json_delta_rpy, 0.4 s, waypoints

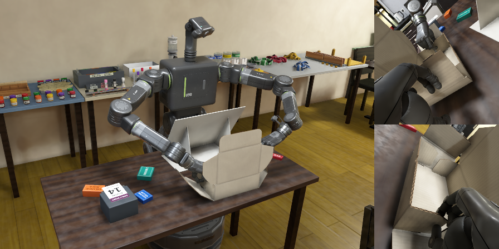R 491 -175 38, 4 19 -98, 34 92 19, 0, tips 17 37 106, 20 52 108, 6 45 63, -11 42 55, -22 42 50. L 503 139 101, 0 -24 -97, 0 97 -24, 46, tips 15 -16 124, 24 -77 125, 6 -77 125, -10 -40 66, -21 -39 60. Base. Camera 1576 -886 885, -80 45 -40, 48 88 3

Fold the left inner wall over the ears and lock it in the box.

{"right": {"position": {"x": -2.1, "y": -3.3, "z": -19.3}, "rotation": {"roll": -0.4, "pitch": 0.1, "yaw": -0.3}, "thumb": {"thumb_x": 2.4, "thumb_y": 9.9, "thumb_z": -4.6}, "index": {"index_x": 1.3, "index_y": -10.2, "index_z": -7.2}, "middle": {"middle_x": 0.0, "middle_y": -0.1, "middle_z": 0.2}, "ring": {"ring_x": 0.0, "ring_y": 0.4, "ring_z": 1.2}, "little": {"little_x": 0.6, "little_y": 0.0, "little_z": 0.2}}, "left": {"position": {"x": 0.2, "y": -38.0, "z": 7.4}, "rotation": {"roll": 0.0, "pitch": 0.1, "yaw": 0.0}, "grip": 0.49, "thumb": {"thumb_x": 0.1, "thumb_y": 0.2, "thumb_z": 0.0}, "index": {"index_x": 0.0, "index_y": -0.2, "index_z": 0.0}, "middle": {"middle_x": 0.0, "middle_y": -0.9, "middle_z": 0.0}, "ring": {"ring_x": -0.1, "ring_y": -0.8, "ring_z": -0.5}, "little": {"little_x": -0.4, "little_y": -0.3, "little_z": -0.3}}, "base": {"forward": 0.0, "left": -0.1, "turn_left": 0.0}}
